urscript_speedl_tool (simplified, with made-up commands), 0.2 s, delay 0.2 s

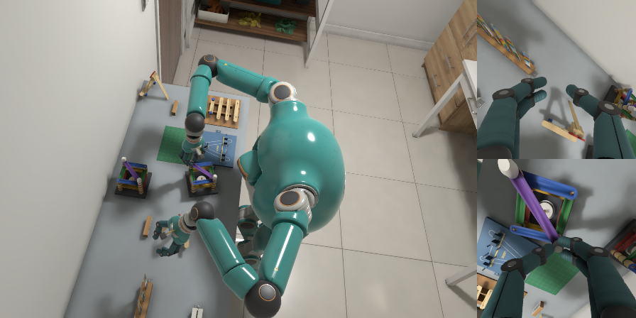R -11 1294 885, -1 100 0, -86 -1 -52, 7, tips 0 -12 144, 12 10 146, -12 14 147. L -93 1209 489, -55 83 -8, -49 -24 84, 29, tips 0 24 145, 12 -23 146, -12 -23 146. Base. Camera 1421, 11 81 57, 99 -14 0

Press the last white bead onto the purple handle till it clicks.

right: speedl(in_tool([0.000, 0.000, 0.005, 0.00, 0.00, 0.00]), a=5)
right: rq_move(224)
right: set_thumb([0.000, -0.006, 0.006])
right: set_index([0.000, 0.016, 0.000])
right: set_middle([0.000, 0.000, 0.000])
left: speedl(in_tool([0.000, 0.000, 0.000, 0.00, 0.00, 0.00]), a=5)
left: rq_move(195)
left: set_thumb([0.000, 0.000, 0.000])
left: set_index([0.000, 0.000, 0.000])
left: set_middle([0.000, 0.000, 0.000])
set_base([0.000, 0.000, 0.00])
